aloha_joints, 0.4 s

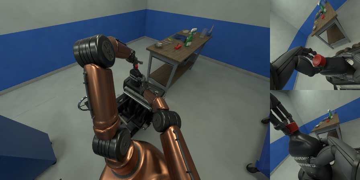R joints -47 98 6 38 3 -19 59, 498 488 1061, 0 97 -25, 100 0 -1, 48, tips 13 13 105, 18 73 105, 4 74 106, -11 74 102. L joints 29 17 -5 95 -35 14 21, 496 517 1159, 10 6 -99, -85 -52 -12, 28, tips 14 -20 104, 22 -63 106, 2 -58 105, -8 -36 47. Torso joints 218. Camera 34 55 1604, 46 46 -75, 71 -71 0
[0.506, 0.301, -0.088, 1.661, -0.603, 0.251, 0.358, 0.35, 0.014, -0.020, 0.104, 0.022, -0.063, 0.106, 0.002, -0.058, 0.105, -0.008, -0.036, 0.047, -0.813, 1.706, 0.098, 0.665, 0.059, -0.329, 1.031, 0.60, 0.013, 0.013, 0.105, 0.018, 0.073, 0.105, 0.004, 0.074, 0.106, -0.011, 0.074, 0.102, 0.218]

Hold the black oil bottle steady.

[1.104, 0.404, 0.570, 1.514, -0.089, 0.436, -0.638, 0.17, 0.017, -0.059, 0.084, 0.018, -0.038, 0.098, 0.004, -0.039, 0.096, -0.008, -0.037, 0.047, -0.813, 1.707, 0.097, 0.662, 0.061, -0.326, 1.030, 0.42, 0.016, 0.057, 0.086, 0.017, 0.047, 0.101, 0.003, 0.058, 0.103, -0.011, 0.068, 0.102, 0.217]
